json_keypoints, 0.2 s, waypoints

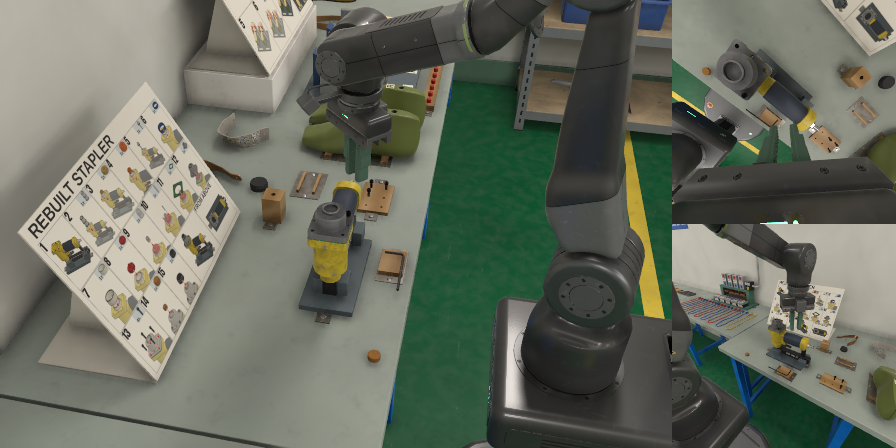R 424 -157 995, 0 1 -100, 71 -70 0, 16. Base. Camera 261 821 1673, 15 -77 -62, -98 -20 1
{"arm": {"points": [424.0, -157.7, 1115.4, 411.4, -144.4, 995.5, 437.1, -169.7, 995.3]}, "base": [0.0, 0.0, 0.000]}

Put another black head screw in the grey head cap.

{"arm": {"points": [426.4, -206.2, 1106.9, 413.4, -194.1, 986.9, 439.6, -218.9, 987.0]}}
